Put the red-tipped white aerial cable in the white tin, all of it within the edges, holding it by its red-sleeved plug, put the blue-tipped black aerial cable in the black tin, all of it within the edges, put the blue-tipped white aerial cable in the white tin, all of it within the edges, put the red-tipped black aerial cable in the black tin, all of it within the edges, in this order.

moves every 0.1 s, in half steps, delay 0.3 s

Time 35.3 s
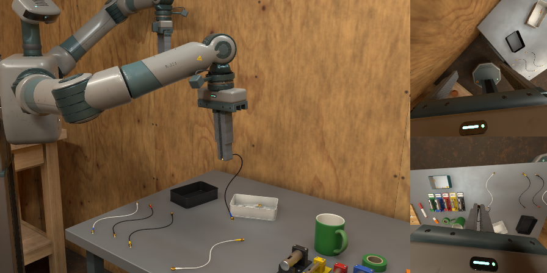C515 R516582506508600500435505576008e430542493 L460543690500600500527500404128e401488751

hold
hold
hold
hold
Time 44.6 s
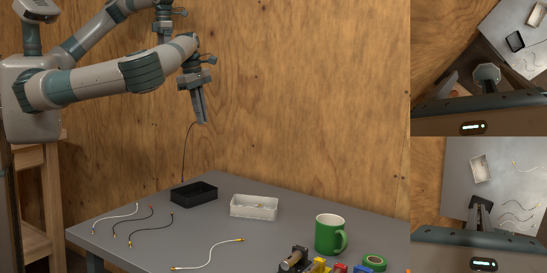C515 R501583609520598500442512420008e461531529 L460543690500600500527500404128e401488751

hold
hold
hold
hold
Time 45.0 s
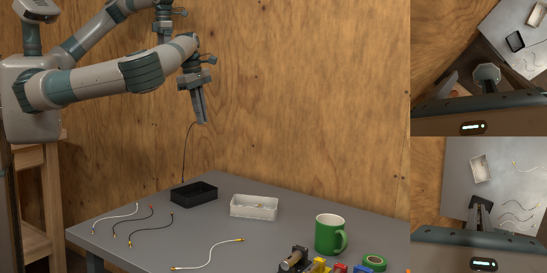C515 R501583609520598500442512420008e461531529 L460543690500600500527500404128e401488751

hold
hold
hold
hold
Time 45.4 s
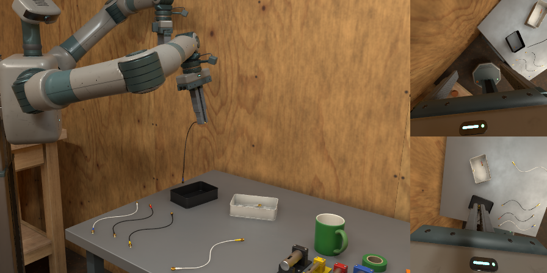C515 R501583609520598500442512420008e461531529 L460543690500600500527500404128e401488751

hold
hold
hold
hold
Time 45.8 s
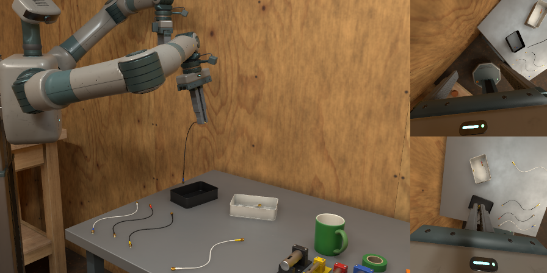C515 R501583609520598500442512420008e461531529 L460543690500600500527500404128e401488751

hold
hold
hold
hold
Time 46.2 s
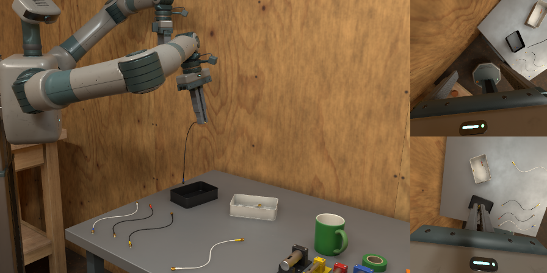C515 R501583609520598500442512420008e461531529 L460543690500600500527500404128e401488751

R495522496497502502500
R492544491492504503500
R492564488491504504500
R495568489492506503500
R502568492498506501500
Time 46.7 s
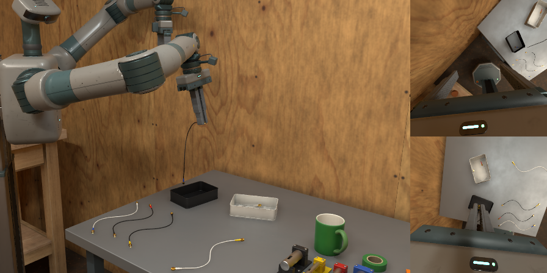C515 R500585609520598499441511420008e461531529 L460543690500600500527500404128e401488751

R510566493502506499500
R526562500507506496500
R539558506510506493500
R544558510510506493500e506532501
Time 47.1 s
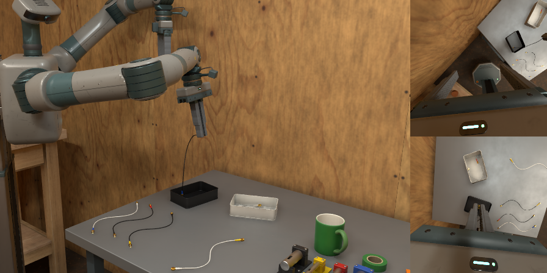C515 R500596607518598495439508421008e462535530 L460543690500600500527500404128e401488751

R539562513510508493500
R527566516510510493500
R515572519509512496500
R506576525511512498500
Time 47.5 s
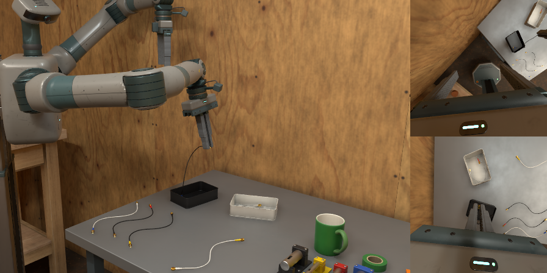C515 R506606608520598499436512424008e463541529 L460543690500600500527500404128e401488751

R500578526509514499500
R492580529507516496500
R486580530503518493500
R479582530498518489500e517542534
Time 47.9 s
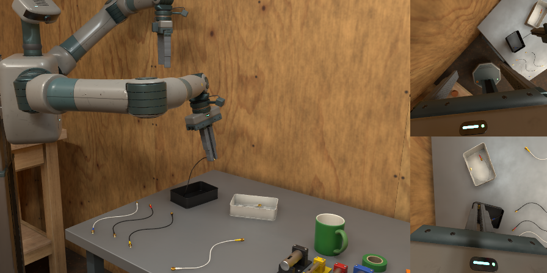C515 R509618611522598503432517429008e464547529 L460543690500600500527500404128e401488751

R476582530497520488500e519542540
R479580526497520488500e517542537
R484576520501520490500e511546528
R490574514505520492500e507546522
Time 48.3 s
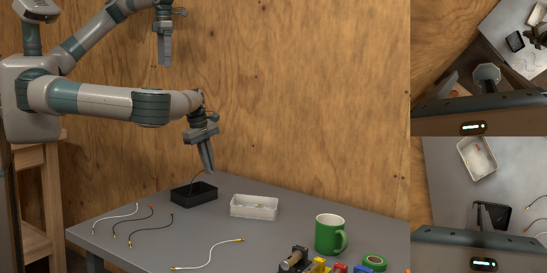C515 R508631615526597502426521436008e466555533 L460543690500600500527500404128e401488751

R494570509508518495500
R494568506511518498500
R498560504513516499500
R499542503
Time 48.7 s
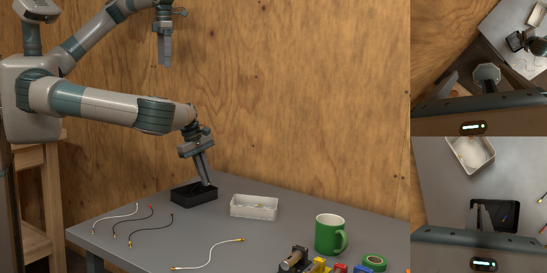C515 R506642618530595499421524444008e468561537 L460543690500600500527500404128e401488751

R498522501
hold
hold
hold
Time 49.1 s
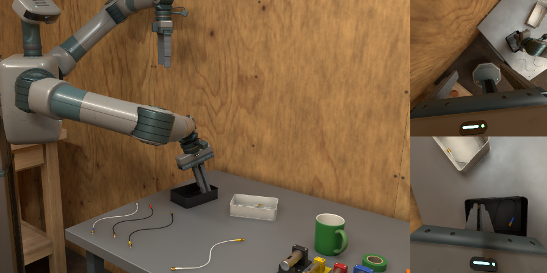C515 R505653619531595502416529453008e467568537 L460543690500600500527500404128e400488751

hold
hold
hold
R498498501500502500500
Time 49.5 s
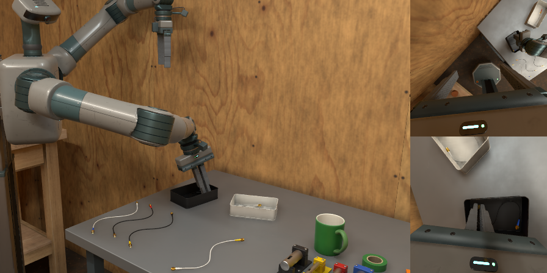C515 R505654619532595502416529453008e467569537 L460543690500600500527500404128e400488751

hold
hold
hold
hold
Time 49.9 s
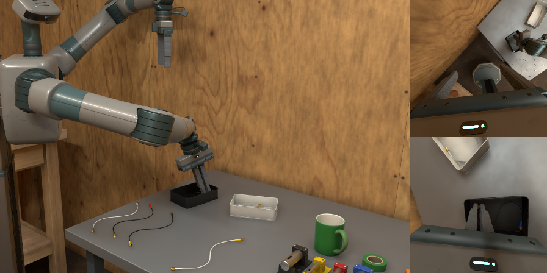C515 R505654619531595502416529454008e467569537 L460543690500600500527500404128e401488751

hold
hold
hold
hold
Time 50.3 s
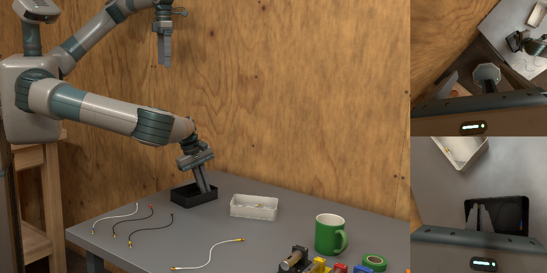C515 R505654619531595502416529454008e467569537 L460543690500600500527500404128e401488751

R497498499500500500510
hold
hold
hold
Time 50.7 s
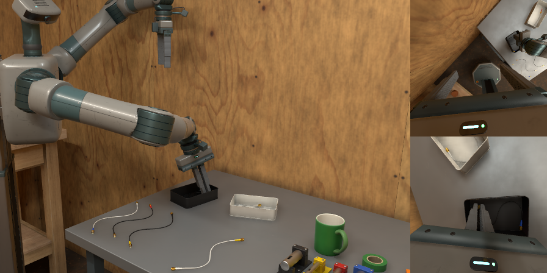C515 R505654619531595502416529454009e467569537 L460543690500600500527500404128e401488751

R498484501
R498450501
R496414500
R489384498501500502500
